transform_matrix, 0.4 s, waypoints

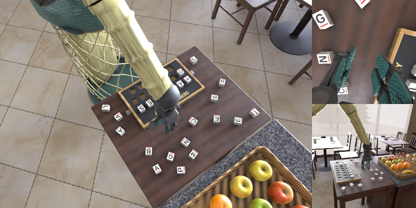R 758 -326 952, 0 0 -100, -92 38 0, 41. Base. Camera 950 -596 1768, -31 35 -89, 80 60 -4
matrix: -0.381 -0.925 0.003 0.758 -0.925 0.381 0.005 -0.326 -0.006 -0.001 -1.000 0.952; gripper: 0.041
base: 0.000 0.000 0.000

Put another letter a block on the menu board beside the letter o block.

matrix: -0.409 -0.913 0.005 0.816 -0.913 0.409 0.001 -0.467 -0.003 -0.004 -1.000 0.931
